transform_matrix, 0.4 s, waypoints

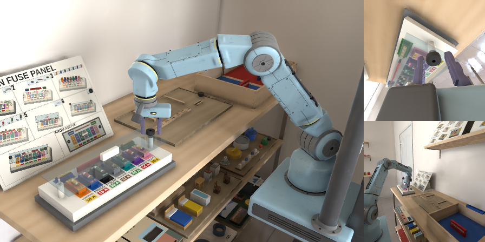R 491 386 112, 0 1 -100, -78 -63 -1, 38. Base. Camera -170 1140 677, 50 -73 -47, -80 -59 5
matrix: 0.628 -0.778 -0.001 0.491 -0.778 -0.628 0.013 0.386 -0.011 -0.007 -1.000 0.112; gripper: 0.038
base: 0.000 0.000 0.000

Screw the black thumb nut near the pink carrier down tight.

matrix: 0.999 0.038 -0.004 0.477 0.038 -0.999 0.005 0.392 -0.004 -0.005 -1.000 0.112
